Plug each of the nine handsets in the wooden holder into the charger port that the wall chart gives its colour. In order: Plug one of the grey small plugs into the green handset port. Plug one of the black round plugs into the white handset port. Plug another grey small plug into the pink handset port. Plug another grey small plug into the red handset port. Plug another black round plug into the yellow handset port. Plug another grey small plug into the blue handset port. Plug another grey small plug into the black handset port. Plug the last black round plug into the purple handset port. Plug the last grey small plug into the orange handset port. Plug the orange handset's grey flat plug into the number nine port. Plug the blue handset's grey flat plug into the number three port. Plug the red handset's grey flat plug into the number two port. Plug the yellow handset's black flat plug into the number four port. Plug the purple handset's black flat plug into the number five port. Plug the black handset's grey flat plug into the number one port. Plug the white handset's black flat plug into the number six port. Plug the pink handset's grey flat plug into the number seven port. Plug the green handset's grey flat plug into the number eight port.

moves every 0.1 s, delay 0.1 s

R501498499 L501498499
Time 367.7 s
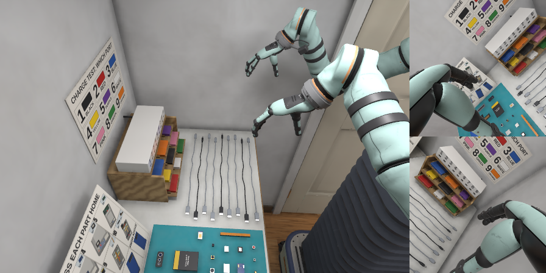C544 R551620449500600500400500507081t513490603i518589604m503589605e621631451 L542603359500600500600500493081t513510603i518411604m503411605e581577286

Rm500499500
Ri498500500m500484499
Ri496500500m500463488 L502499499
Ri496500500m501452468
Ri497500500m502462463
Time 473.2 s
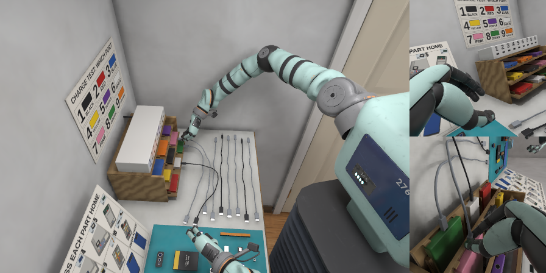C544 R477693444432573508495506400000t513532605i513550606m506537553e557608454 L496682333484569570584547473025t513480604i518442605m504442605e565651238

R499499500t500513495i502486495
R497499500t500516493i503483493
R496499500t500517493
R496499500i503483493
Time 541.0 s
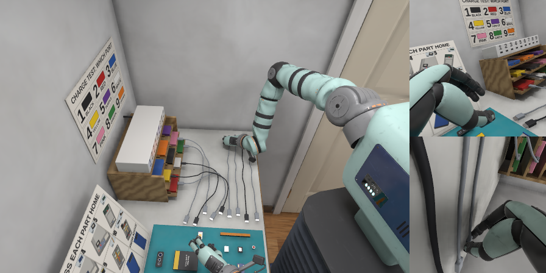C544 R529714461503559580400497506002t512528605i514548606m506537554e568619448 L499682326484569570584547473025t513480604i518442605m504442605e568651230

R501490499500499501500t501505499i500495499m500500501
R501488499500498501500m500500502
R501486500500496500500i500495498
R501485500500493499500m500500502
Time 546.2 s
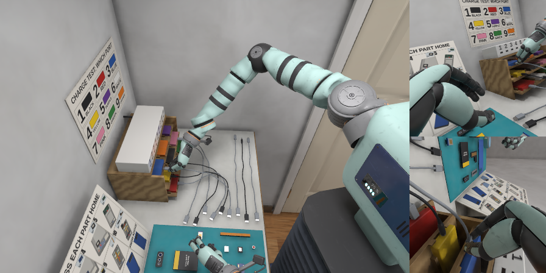C544 R469683394431572500495495400002t512528605i513547606m506538555e546599438 L499682325484569570584547473025t513480604i518442605m504442605e568651230

hold
Ri501493498
Rt502509497
R501498499
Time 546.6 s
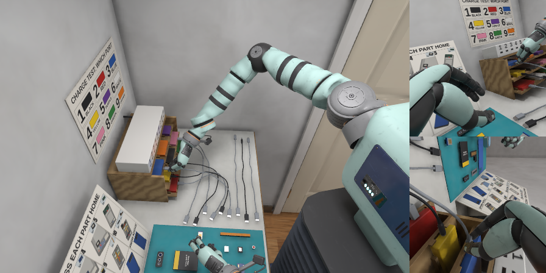C544 R469682394431572501494495400002t512528605i513548606m506538554e546598438 L499682326484569570584547473025t513480604i518442605m504442605e568651230

R500499499
hold
R501499500
R500499500e495498496
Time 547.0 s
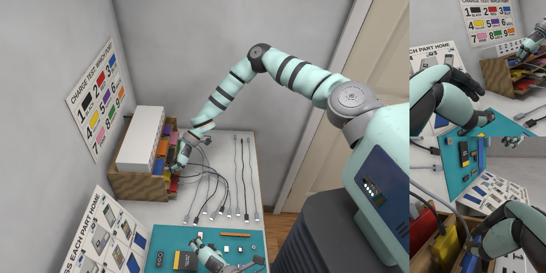C544 R469683394431572500494495400002t513529604i513548606m506538554e546598438 L499682325484569570584547473025t513480604i518442605m504442605e568651230

R499499499e494498495
R499498499
R499498499
R499498498t500507498i502491497
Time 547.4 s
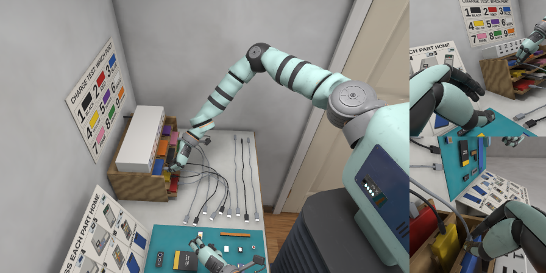C544 R468683394431572501494495400001t513529604i513548606m506538554e544598437 L499682325484569570584547473025t513480604i518442605m504442605e568651230

Rt500509497i502489496m500500499
Rt499511497i502488496
Rt500513496i502487495
Rt500515495i502485494
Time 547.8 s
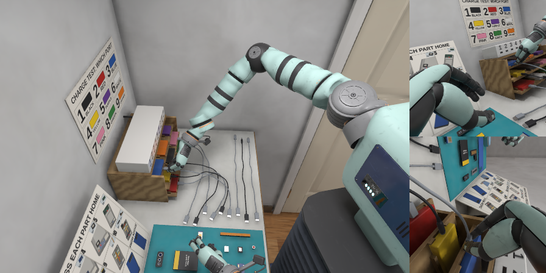C544 R468683394431572501494495400001t513529604i514548606m506538553e544598437 L499682326484569570584547473025t513480604i518442605m504442605e568651230

Rt501517494i503483493
hold
hold
hold
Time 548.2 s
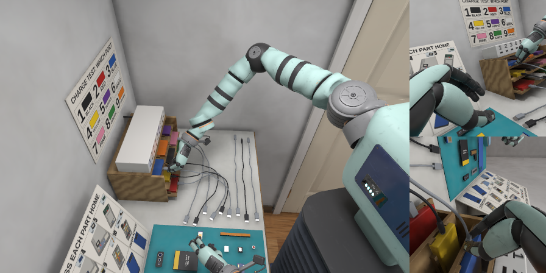C544 R468683394431572501494495400001t513529604i516547606m506537553e544598437 L499682326484569570584547473025t513480604i518442605m504442605e568651230

hold
hold
hold
R501498499498500500500t502520492i500480491
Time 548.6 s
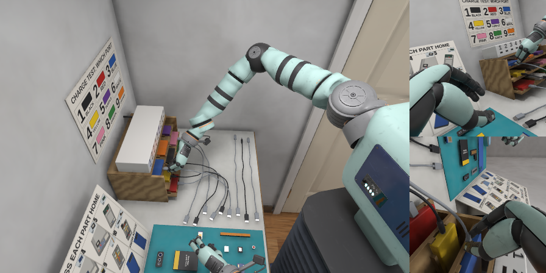C544 R468682394431572501494495400001t512529604i517547606m506537553e544598437 L499682326484569570584547473025t513480604i518442605m504442605e568651230

R501498499495501500500t504529486i503472484
R501498499494502501500t504530484i503470482
R501498499495501501500t505531484
hold
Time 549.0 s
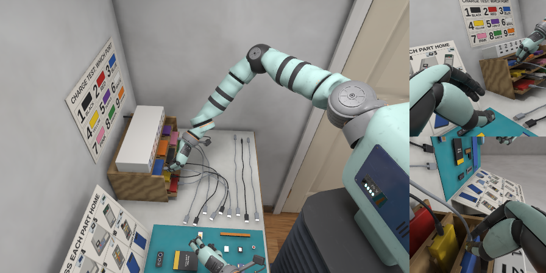C544 R468682394430572497492488401000t511530604i514547606m506537553e545599437 L499682326484569570584547473025t513480604i518442605m504442605e568651230

R500498499499500500500t506528487i505472484
Rt507529486i506471483
Rt507530485i506470482
hold
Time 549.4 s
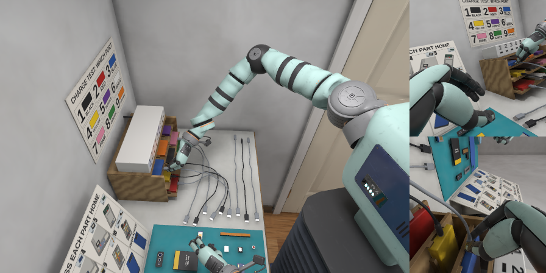C544 R468682394431572496492487401000t512530604i514547606m506537553e545599437 L499682325484569570584547473025t513480604i518442605m504442605e568651230

hold
hold
R500499499
R499499499
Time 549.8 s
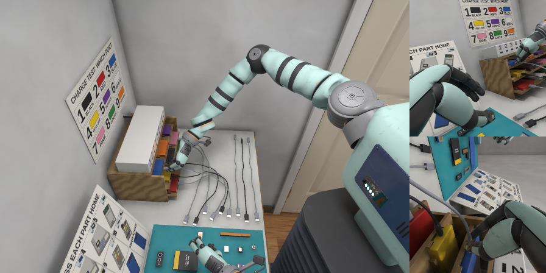C544 R468682394431572496492487401000t512530604i514547606m506537553e545599437 L499682325484569570584547473025t513480604i518442605m504442605e568651230

R498499500
R497499500
hold
hold
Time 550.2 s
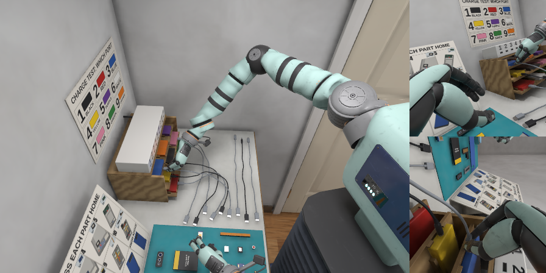C544 R467682394431572496492487401000t514529604i514547606m506537553e544599437 L499682325484569570584547473025t513480604i518442605m504442605e568651230

R497499500
hold
R497498500
hold
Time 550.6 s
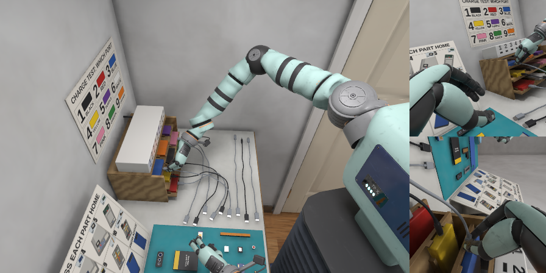C544 R467682394431572496492487401000t515529604i514547606m506537553e544599436 L499682325484569570584547473025t513480604i518442605m504442605e568651230

R497499500
Rt502531484
R497499500
hold
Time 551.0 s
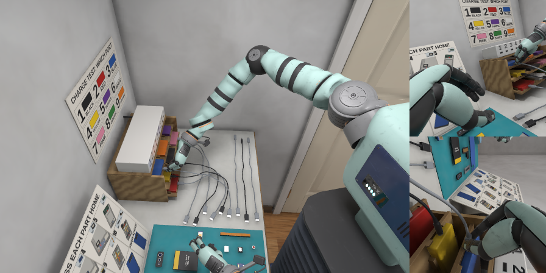C544 R467682394431572496492487401000t515529604i514547606m506537553e544599436 L499682325484569570584547473025t513480604i518442605m504442605e568651230

hold
R496499500501499501500
R496499501502496501500
R496499502503493500500
R497499502504492500500
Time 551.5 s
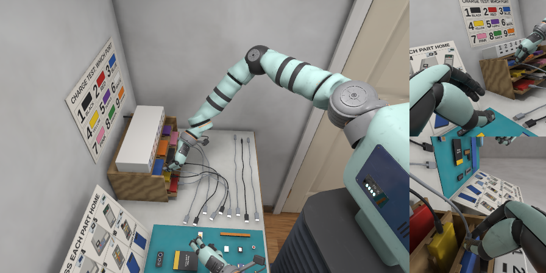C544 R467683394431572493499489401000t515530604i514547606m506537553e542598434 L499682325484569570584547473025t513480604i518442605m504442605e568651230

R496498501503495500500t500530485i506469482
R495498501502498500500
hold
hold
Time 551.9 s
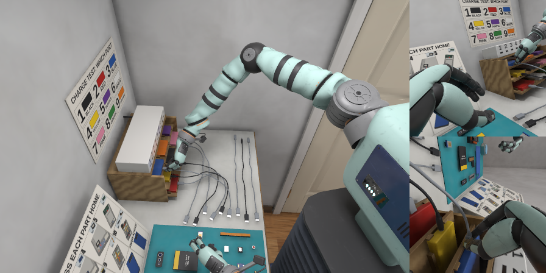C544 R466682395431572492503492400000t515531604i514548606m506537553e538595431 L499682325484569570584547473025t513480604i518442605m504442605e568651230

R497500500
R497499500t499528485i506468480
R496499500
hold
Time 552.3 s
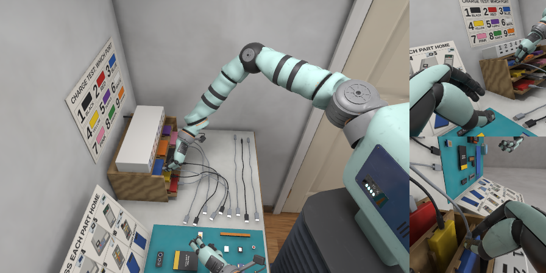C544 R466682395431572492503492400000t515531604i514548606m506537553e538594430 L499682325484569570584547473025t513480604i518442605m504442605e568651230

R496499500
hold
hold
hold
R498499500t498523490i505474486e496497495
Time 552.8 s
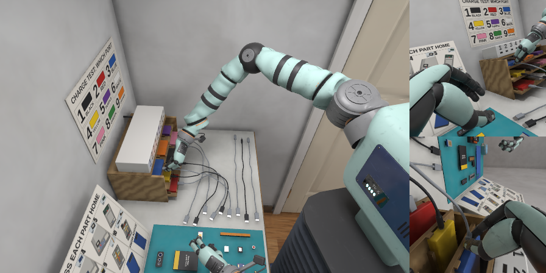C544 R466682395431572492503492400000t515530604i514547606m506537553e537594430 L499682325484569570584547473025t513480604i518442605m504442605e568651230

R499499500t496518493i503478490
R500499500t496515495i503481492
R502499500t496513495i503484493
R503499500t496511496i501486494
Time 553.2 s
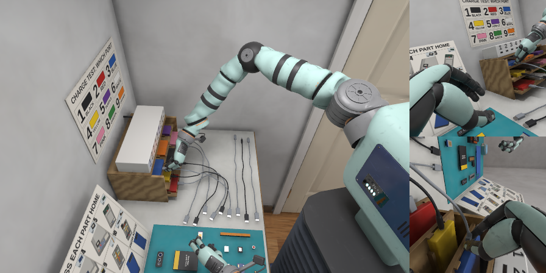C544 R466682395431572492503492400001t513529604i514547606m506537553e537593429 L499682325484569570584547473025t513480604i518442605m504442605e568650230

R504499500t497510497i500487495
R504498499t498509497i497489496
R503498499t500509498
R503498499t502508498i502491497
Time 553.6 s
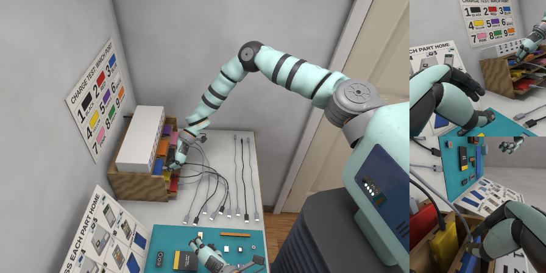C544 R467683395431572492503492400001t510528604i513547606m506537553e538593430 L499682326484569570584547473025t513480604i518442605m504442605e568651230

Rt502505499i501494498m500500501
Rm500500502
Rt502505499m500500503
Rt502506498i501494498
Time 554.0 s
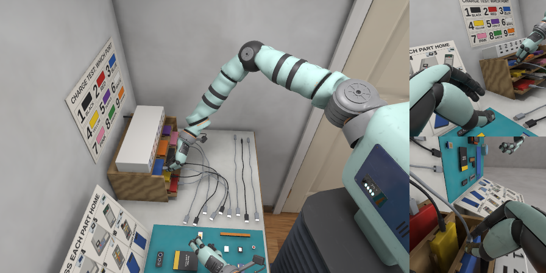C544 R467683395431572492503492400002t510528605i513548606m506537554e538593430 L499682325484569570584547473025t513480604i518442605m504442605e568651230

hold
hold
hold
R503497499
hold
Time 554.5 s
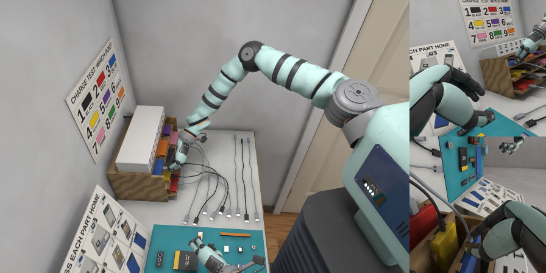C544 R467683395431572492503492400002t511528604i514548606m506537556e538593430 L499682326484569570584547473025t513480604i518442605m504442605e568651230

hold
R502498499
Rt502505499i501495498
Rt500502500i500498500
Rt500499500i500501500
Rt500499500i500501500
